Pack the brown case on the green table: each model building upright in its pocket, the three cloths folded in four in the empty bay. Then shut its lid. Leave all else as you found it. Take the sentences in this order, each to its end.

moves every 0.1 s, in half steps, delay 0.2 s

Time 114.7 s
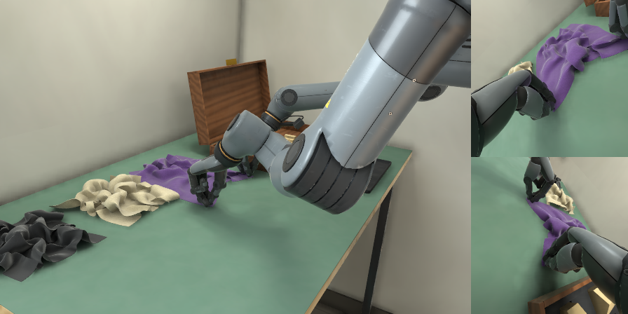C520 R511606513499600500406499465000t515547622i524552625m506553623r486543557e617537505 L484608466499600501584501446000t517454621i524446624m506453623r486457557e527546366

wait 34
R507508494 L502508492
R511508494 L503508488
R515508492 L506508483
R518508491 L508508479
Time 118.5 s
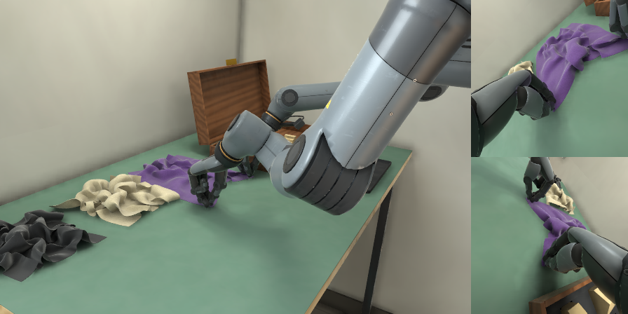C520 R511606512499600500406499465000t515547622i524552625m506553623r486543557e618537505 L485608466500600500584501446000t517454621i524446624m506453623r486457557e527546365

R521508488 L509508476
R524508487 L512508475
R525508485499498497500 L513508473
R525508485 L511508472
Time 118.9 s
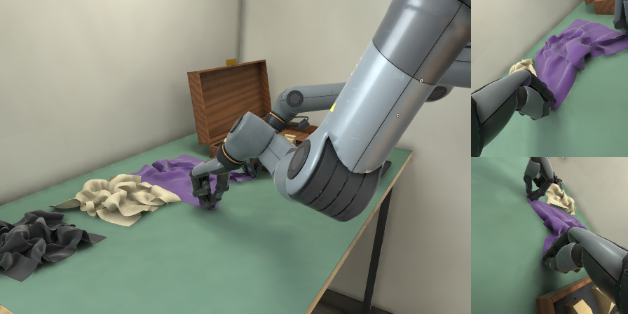C520 R514606511499600500406499465000t515547622i524552625m506553623r486543557e621537504 L486608462499600500584501446000t517454621i524446624m506453623r486457557e528546362

R525508485 L511508472
R527508486 L511508472
R527508486 L514508471
R527508486 L514508471498498499500
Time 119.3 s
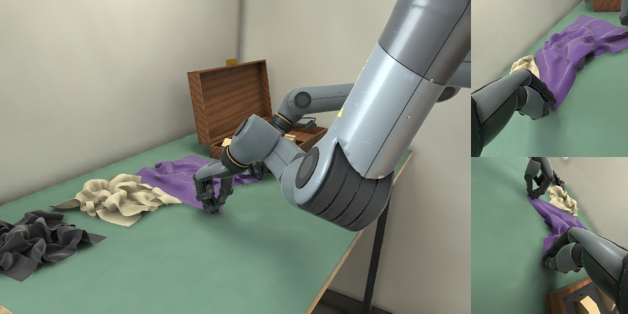C520 R518606508499600500407499465000t515547622i524552625m506553623r486543557e625537504 L489608457499600500584501446000t517454621i524446624m506453623r486457557e530547357

R527508486 L513508473
R527508486 L511508472
R527508486 L511508472
R525508485 L512508470
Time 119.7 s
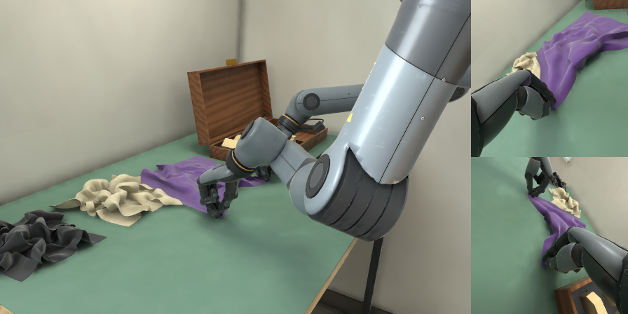C520 R523606506499600500407499465000t515547622i524552625m506553623r486543557e630537503 L491608452499600501585501447000t517454621i524446624m506453623r486457557e532547352

R525508485 L512508470
R527508486 L512508470
R527508486 L513508473
R526508488 L513508473
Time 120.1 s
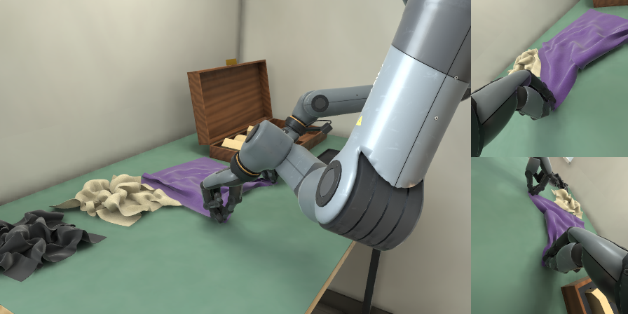C520 R527606503499600500406499465000t515547622i524552625m506553623r486543557e634537502 L493608447499600501585501447000t517454621i524446624m506453623r486457557e534547347

R526508488 L511508472
R524508487 L510508474
R521508488 L509508476
R518506491 L508508479
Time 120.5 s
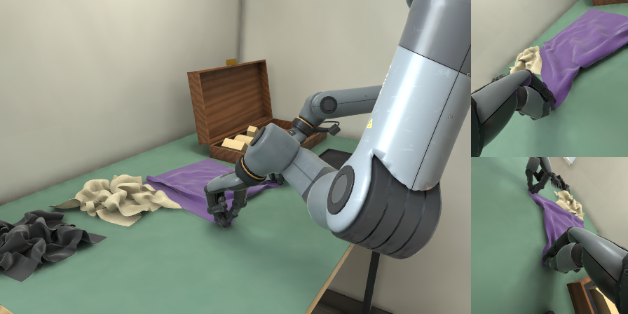C520 R532606501499600500406499465000t515547622i524552625m506553623r486543557e639536501 L496608443499600501585501447000t517454621i524446624m506453623r486457557e536546343

R514508493 L506508483
R511508494 L504508486
hold
hold
